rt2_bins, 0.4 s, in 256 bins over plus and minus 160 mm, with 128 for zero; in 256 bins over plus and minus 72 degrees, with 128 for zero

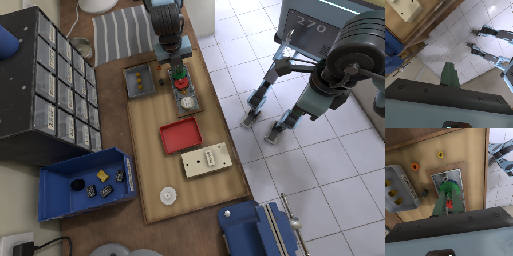R 436 -352 954, 1 0 -100, -80 60 -1, 15. L 426 55 1086, 0 0 -100, -100 -4 0, 0. Base. Camera 720 6 1532, -22 -28 -93, -61 79 -9

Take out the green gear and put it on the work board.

0 129 128 143 128 128 128 246 128 128 128 128 128 128 255 128 128 128
